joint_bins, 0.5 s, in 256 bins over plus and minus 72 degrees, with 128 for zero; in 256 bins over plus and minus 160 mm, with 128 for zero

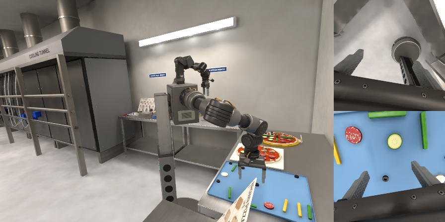R joints 84 92 -110 116 -67 -11 53, 283 -557 80, 0 0 -100, -86 52 0, 94. L joints -11 136 21 125 -64 38 147, 378 415 411, 0 0 -100, 0 -100 0, 110. Torso joints 847. Base. Camera -178 -1303 624, 8 98 -20, 99 -10 -8

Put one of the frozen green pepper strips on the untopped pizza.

130 143 113 111 142 133 110 218 128 128 128 127 128 129 127 255 126 128 128 128
